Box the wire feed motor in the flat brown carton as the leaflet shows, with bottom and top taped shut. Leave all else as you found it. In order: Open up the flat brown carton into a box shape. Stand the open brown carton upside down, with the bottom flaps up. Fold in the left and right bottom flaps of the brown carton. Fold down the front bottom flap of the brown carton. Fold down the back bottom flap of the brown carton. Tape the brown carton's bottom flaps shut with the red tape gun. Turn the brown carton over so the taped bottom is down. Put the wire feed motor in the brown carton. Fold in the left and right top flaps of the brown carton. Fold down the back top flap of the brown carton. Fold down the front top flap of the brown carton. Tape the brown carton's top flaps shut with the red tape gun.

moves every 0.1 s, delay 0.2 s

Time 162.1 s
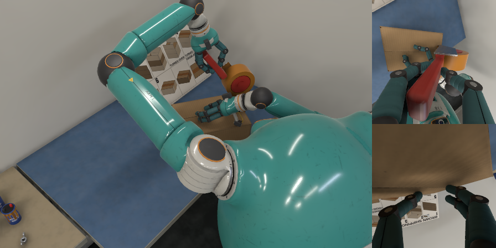C543 R517709490421553532454485412045t500468645i512531647m488530647e631708462 L526662493534593511589464526016t500520645i512486646m488486647e458623431

R502494493494498498500t500512500i500488500m500488500
R508492480491494497500t500514499i500488500m500488500
R514493468489492496500t500508497i500494498m500494498
R515500467489492495500t500516494i500487496m500487496
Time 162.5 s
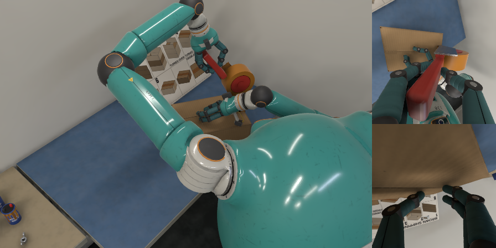C543 R518707487422556527456481412026t500477646i512521647m488521647e632706464 L526662493535593511589464526016t500520645i512486646m488486646e458623431

R512506474491493496500t500503499i500497499m500497499 L498502499500500501500
R506512485t500508498i500493498m500493498 L486505497500500498500
R502515495498498499500t500494503i500504502m500504502 L475508494501500496500e480506482
R499510500t500495503 L469509491501500495500
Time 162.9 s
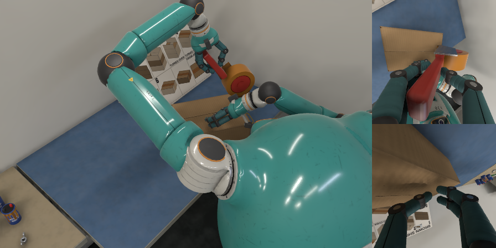C543 R524708474423563511464472411006t500489642i512512645m488512645e636706464 L525662493535593511589463526016t500520645i512486646m488486646e456624430

R500509501i500505503 L469510491501500495500
Ri500506504 L469510492501500495500
R500509500t500496502 L469509492501501496500
Rt500495502i500507504 L465508491501500497500
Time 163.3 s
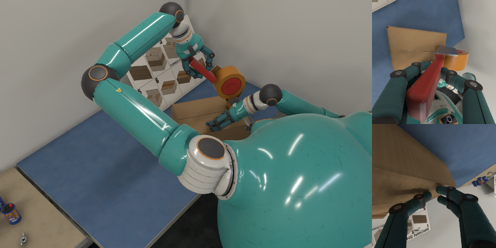C543 R524709474423563510465471411009t500487644i512512644m488515646e636706464 L513665489544589514585454525016t500520645i512486646m488486646e445629419

Rt500494502i500508504 L462507490501500498500
Rt500493502i500509504 L461506489501500498500
Ri500510504 L460506489501500499500
Rt500492503i500511505 L460506489500500499500
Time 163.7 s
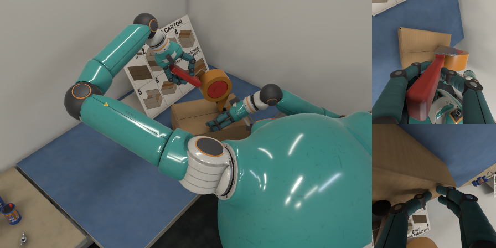C543 R524709474423563509465471411009t500487644i512512645m488515646e636706464 L498668485551585516581447524016t500520645i512486646m488486646e438633407

Rt500492503 L461505490500501499500e493499479
Rt500491503i500512505 L464505491500501500500
Rt500491503i500512504 L466503491500500501500
Rt500490503 L468503491500500501500
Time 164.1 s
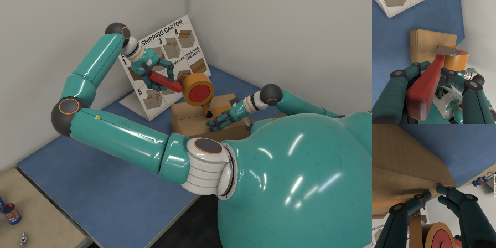C543 R524709474423563509465471411011t500486645i512514647m488515646e636706464 L481670480555582517578442523016t500520645i512486646m488486646e434633397

Ri500502500 L469503492
Rt500489504i500494498 L469503492
Rt500488503i500492497 L469503492499500501500
Rt500488504 L470503492
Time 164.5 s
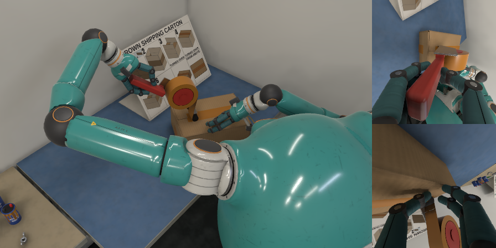C543 R524709474423563510465472411016t500486644i512523649m488515646e636706463 L468671476557581518577441522016t500520645i512486646m488486646e433634391

Rt500488504 L471503493500500500500
Rt500487504 L481501496503500493500
L491499499505500484500
Rt500487504 L492496499506500479500m500519491
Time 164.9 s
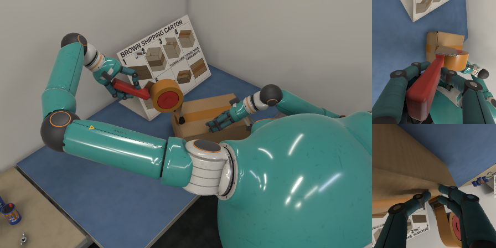C543 R524709473423563510466472410013t500485645i512516647m488515646e636706463 L456672473560578518575437522016t500519645i512486646m488486646e432635388

L490494499506500480500
Rt500486504 L493496499504500487500
hold
L500498501501500498500
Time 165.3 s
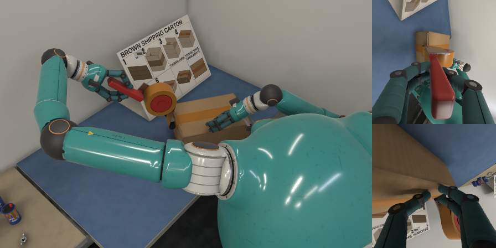C543 R524709473423563510465472410013t500485645i512516647m488515646e636706464 L452671472578558524555418517016t500520645i512486645m488486645e431640387

Rt500486504 Lt500471486i500517493m500517493
Rt500485505 L500501501500500498500
L503507502501500496500
L506512503502500493500
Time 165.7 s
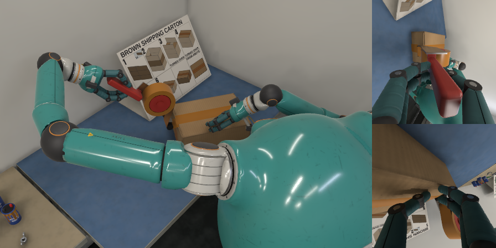C543 R524709473423563510466472410014t500484645i512516647m488515646e636706464 L452670472579556524554417515016t500520645i512486645m488486645e431641387

L507511503502500490500
L506506503503500490500e499516500
Rt500486504 L504502503502500493500e499512500
L503501502501500495500i500520493m500520493e500506500
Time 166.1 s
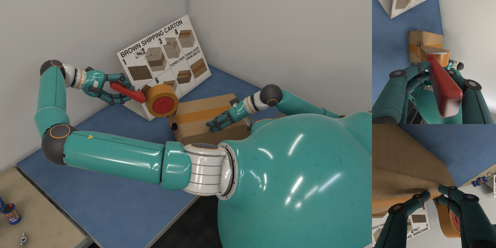C543 R524708473423563510466472410014t500484645i512516647m488515646e636706464 L455674472584548525546412514016t500519645i512485645m488485645e431645387

Lt500474486i500521492m500522492
hold
L502500502501500496500
L502503502502500493500e499512502
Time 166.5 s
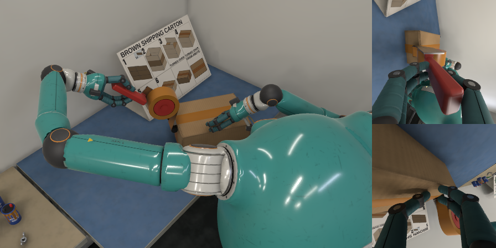C543 R524708473423563510466472410014t500484645i512516647m488515646e636706464 L455674473585546526544411513017t500517645i512483646m488483646e431646387

L501507502503500490500e500521501
Rt500487503 L502512502502501490500e501524503
L504514502502501493500e501522502
L505518502e501523501
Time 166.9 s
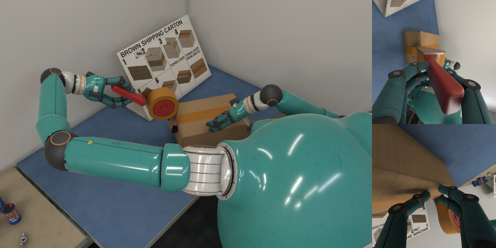C543 R524708473423563510465472410014t500484645i512516647m488515646e636706464 L455677473587541527540409512017t500517645i512482646m488482646e430651387

L507515502501500496500e502521500
L512503504499500502500e501511500
L518491506497500510500e500496500
Rt500487504 L520486507495500514500
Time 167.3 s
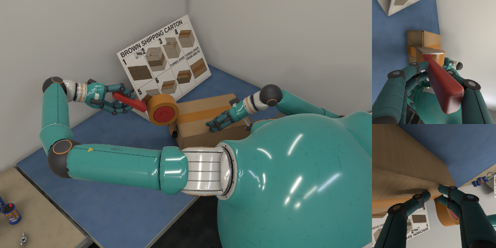C543 R524709473423563510465472410014t500484644i512516647m488515646e636706464 L455683473586543527541410512017t500517645i512482646m488482646e431656387

L518484506495500516500
L517486506495500517500
L516484506495500518500
L516481506495499519500
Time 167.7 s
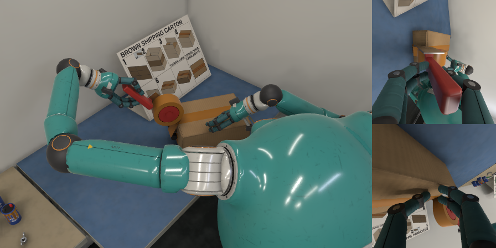C543 R524709473423563510466472410014t500484644i512516647m488515646e636706464 L463678475573565522563424519017t500517645i512483646m488483646e431648390

L517479506495499519500
Rt500487505 L517478506495500519500
L516479505495500517500e510478525
L510487503497500510500e507484516
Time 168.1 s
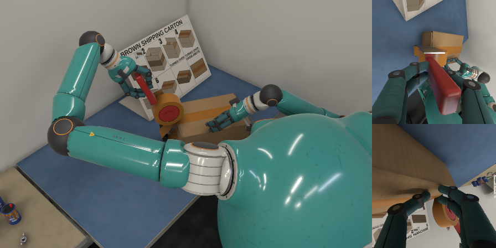C543 R524709473423563510466472410014t500484644i512516647m488515646e636706464 L470670477550585516582448524017t500517645i512483646m488483646e433640398

Rt500487504 L502495502499500503500
hold
L499499501500500500500
hold
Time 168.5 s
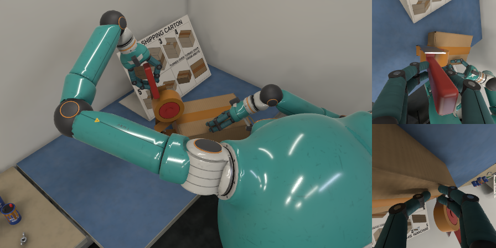C543 R524708473423563510466472410014t500485645i512516647m488515646e636706464 L474666478537592512588461526017t500517645i512483646m488483647e435636402

hold
hold
hold
L490506498502500492500
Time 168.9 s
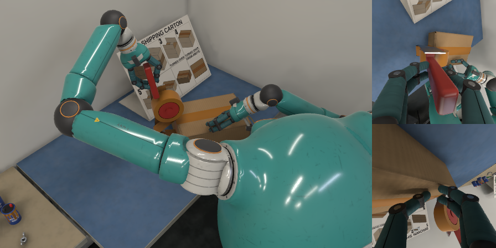C543 R524709473423563510466472410014t500485645i512516647m488515646e636706464 L474666478537592512589461526017t500517645i512483646m488483647e435636402

L481512495504500485500
L476514494505500482500
L477513494506500481500
L477513495506500481500
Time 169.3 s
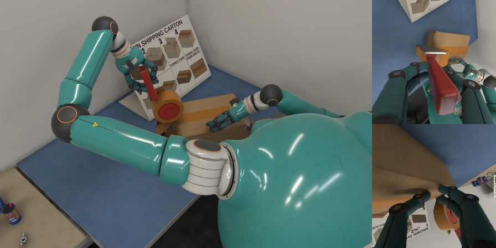C543 R524709473423563510466472410013t500485645i512516647m488515646e636706464 L469670477549586515582449524017t500517645i512483646m488483647e433640395

Rt500487503 L478514495505500482500
L484514497505500482500
L491514499505500482500
L496512500505500484500
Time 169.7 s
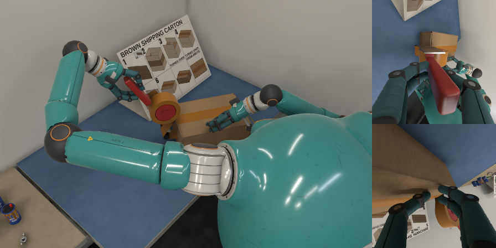C543 R524709473423563510466472410014t500485645i512516647m488515646e636706464 L460675474570568522566427519017t500517645i512483646m488483647e431647388

L500509501504500487500
L509500503501500497500
L519490506498500508500
L527485508496500513500
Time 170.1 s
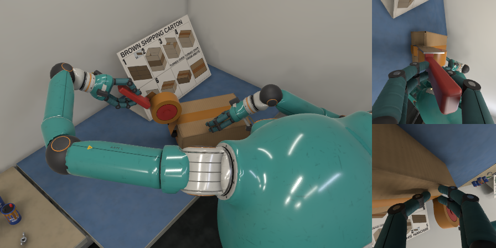C543 R524709473423563510466472410014t500484644i512516647m488515646e636706464 L459680474581553526550415515017t500517645i512483646m488483646e431652387

L527487508496500512500
Rt500488504 L516492506498500507500
L507498503499500501500
hold
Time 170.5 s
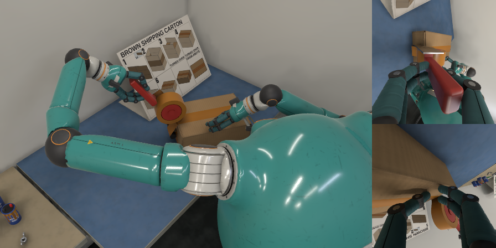C543 R524709473423563510466472410014t500484644i512516647m488515646e636706464 L468674477569569522566428519017t500517645i512483646m488483646e431646390

hold
Rt500488505 L504493502498499506500
L505485502496499514500
L505481502495500517500
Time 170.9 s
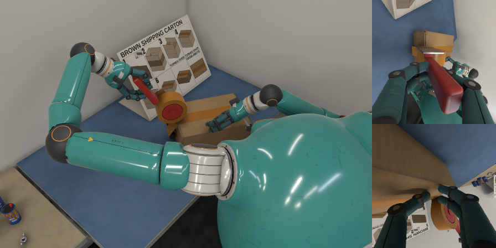C543 R524709473423563510465472410014t500484644i512516647m488515646e636706464 L468674477567571521568429520017t500517645i512483646m488483646e431645392

L503483502495500516500
L501488501497500510500
Rt500487504 L499495501
hold
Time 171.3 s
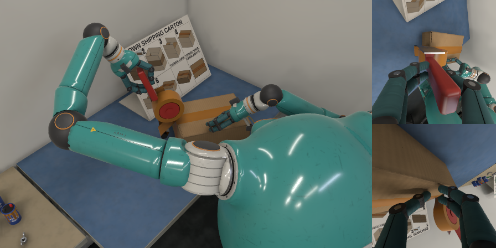C543 R524709473423563510466472410013t500485645i512516647m488515646e636706464 L470667477548587516583450524017t500517645i512483646m488483646e433638398

hold
L492501488499506504500e499493495
L484502475497513508500
L481501470496516509500
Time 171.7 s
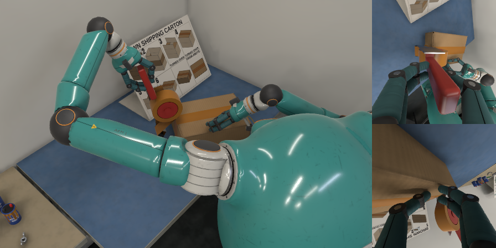C543 R524709473423563510465472410013t500485645i512516647m488515646e636706464 L470667477546588514584452524017t500517645i512483646m488483647e433637397

Rt500486503 L482502471495517508500
L481502471494517508500
L481503471494517507500
L482502471494517507500
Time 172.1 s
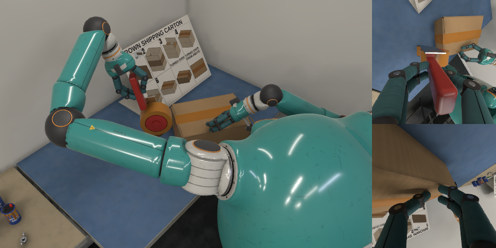C543 R524709473423563510466472410014t500485645i512516647m488515646e636706464 L462668463535594499594465504017t500517645i512483647m488483647e433635392

L482502471493517506500
Rt500487504 L482502471492516506500e500489489
L482503471492516505500e501484487
L482504471492517504500e500489485
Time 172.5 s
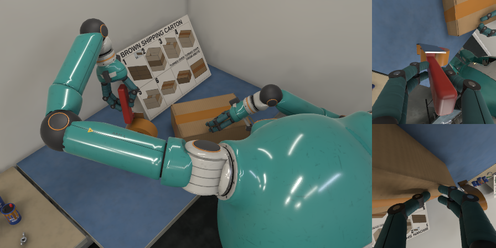C543 R524709473423563510466472410014t500484644i512516647m488515646e636706464 L453670450523596483595474483016t500517645i512483647m488483647e432632387

L483507473492517504500e500493488
L486510479493513503500i500522491m500523490e500496492
L491510486494510502500e500498494
L496517493
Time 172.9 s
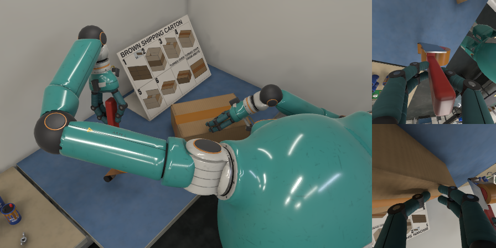C543 R524709473423563510466472410014t500484645i512516647m488515646e636706464 L446672437510594469590478463016t500517645i512483647m488483647e432628381

Rt500488504 L499520500
L504518510500499501500
L510515519500498501500
L515511526500497501500
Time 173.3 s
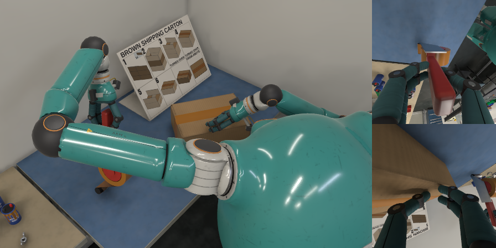C543 R524709473423563510466472410014t500484645i512516647m488515646e636706464 L444680435507593464588477458016t500517645i512483647m488483647e432630382

L516511530500497501500
L517515531501497502500
L517518529501497502500e506506528
L516519528501497502500e507503525
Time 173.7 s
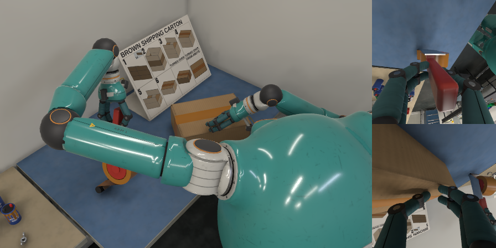C543 R524709473423563510466472410014t500484645i512516647m488515646e636706464 L451685446506593465590480461016t500517645i512484647m488484646e433635394

L514521528502497501500m500520492e508505524
L513524526502497501500
Rt500488505 L512526524502497501500
L512529523502497502500
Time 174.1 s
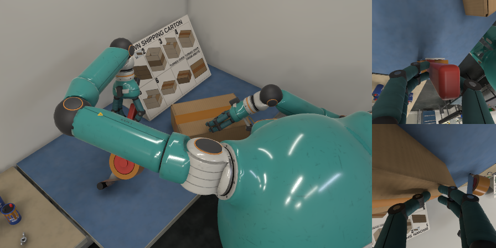C543 R524709473423563510466472410014t500485645i512516647m488515646e636706463 L458693458503594466592484465016t500518645i512484647m488485645e437637406

L511529521503497502500i500520491m500518494
Rt500487504 L510531519503498502500
L508533517503498502500
L508534515502498502500
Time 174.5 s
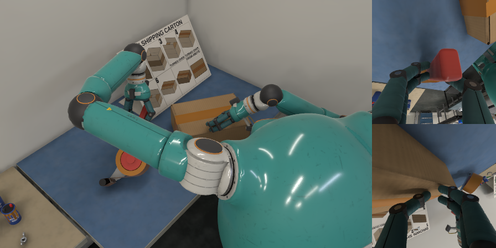C543 R524709473423563510466472410013t500485645i512516647m488515646e636706464 L464704468500595469594489468016t500519645i512485646m488486645e441643416

L507533514502498501500
L505532511503499501500
Rt500486503 L504529508503499501500
L503528507502499502500
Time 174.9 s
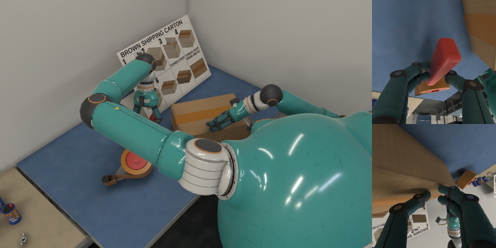C543 R524708473423563510466472410013t500485645i512516647m488515646e636706464 L468718474497596471595494470016t500520645i512486646m488486645e445650422

L503527506502499501500e505510506
L502526505502499501500
L501522504502499501500t500471485i500516492
L501514502
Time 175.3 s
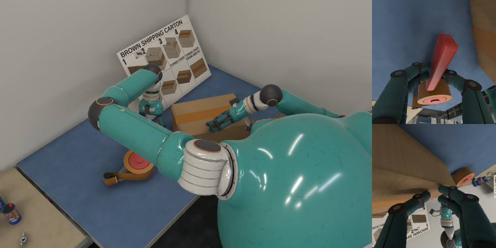C543 R524709473423563510466472410014t500485645i512516647m488515646e636706464 L469729477493596473595498470016t500519645i512487646m488484645e448655425

Lt500473486i500517492m500522492
hold
hold
R500491505t500478503i500508500m500510501 Lt500486495i500509497m500512497
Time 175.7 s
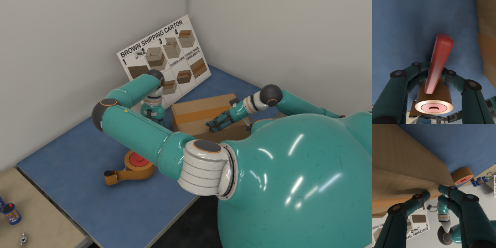C543 R524709473423563510466472410014t500484645i512516647m488515646e636706464 L470733478492596474595500470016t500518644i512486646m488483646e449656426

R503472510t500466501i500517500m500518500 L500504500t500499500i500501500m500501500
R511464518499499500500t500469498i500521500m500522500 L500499499t500502500i500499500m500499500
R522470524500496500500t500491498e515480514 L500493499t500503500i500497500m500498500
R529478529500494500500t500504499e524482509 L500482499t500503500i500496500m500497500
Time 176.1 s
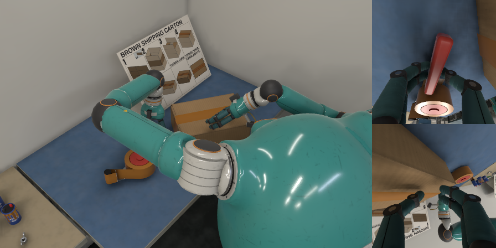C543 R525701476424564509465471411048t500460647i512525647m488525647e636700469 L470733479492596474595500470018t500519645i512485647m488482647e448656426

R532483531499493500500t500509500e527483505 L499470499t500508500i500489500m500492500
R533485531500493500500t500506500 L499464500t500516500i500482500m500483499
R532488530500493500500t500503500 L498464499t500516500i500481500m500483500
R527490525499494500500 L493459497m500488500
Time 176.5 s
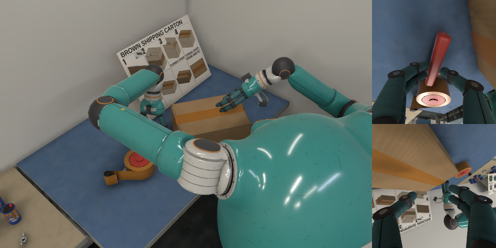C543 R538692488423564503473471408062t500459646i512537647m488538646e647692472 L470723478493597475596500471030t500525645i512479647m488476647e447650424

R520491519500496500500 L487453496
R510496510500498500500 L484450495
L484453495e496475491
L490471497
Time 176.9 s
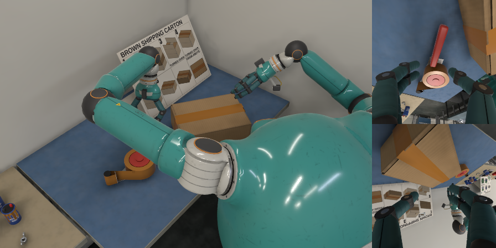C543 R549687498423564497480472406060t500460646i512538647m488538646e652688473 L466704477493597475596500471058t500538645i512463647m488462647e444641421

R500501500500500500500
L500501500
hold
hold
